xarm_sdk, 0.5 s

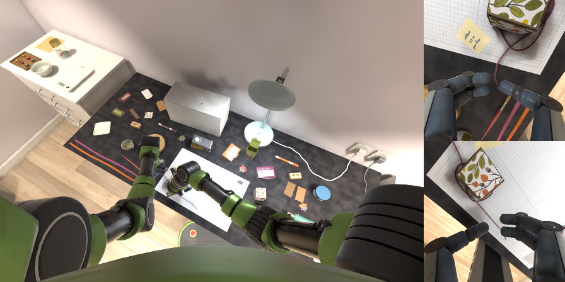R 322 148 71, 5 -3 -100, 44 -90 5, 17, tips 0 -17 128, 12 17 130, -12 16 130. L 432 286 33, 8 -4 -100, -94 34 -9, 14, tips 0 16 129, 12 -15 130, -12 -15 130. Base. Head 0 62. Camera 98 1 1015, 47 0 -88, 0 -100 0
right.set_servo_cartesian([322.1, 147.9, 70.7, 177.1, -1.9, 26.3])
right.set_gripper_position(111)
right.move_thumb(0.0, -17.1, 128.3)
right.move_index(11.5, 16.6, 129.9)
right.move_middle(-11.5, 16.5, 129.9)
left.set_servo_cartesian([431.7, 286.5, 33.4, -175.0, -0.6, -109.9])
left.set_gripper_position(94)
left.move_thumb(0.0, 16.2, 129.4)
left.move_index(11.5, -15.1, 130.4)
left.move_middle(-11.5, -14.6, 130.4)
base.move(0.0, 0.0, 0.0)
head.move(0.0, 61.9)

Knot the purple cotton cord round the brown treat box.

right.set_servo_cartesian([291.6, 128.0, 64.8, 175.2, -0.5, 51.6])
right.set_gripper_position(95)
right.move_thumb(0.0, -15.6, 128.9)
right.move_index(11.5, 15.4, 129.8)
right.move_middle(-11.5, 15.3, 129.8)
left.set_servo_cartesian([431.7, 285.9, 32.7, -175.1, -0.2, -110.0])
left.move_thumb(0.0, 15.7, 129.6)
left.move_index(11.5, -15.3, 130.7)
left.move_middle(-11.5, -14.5, 130.4)
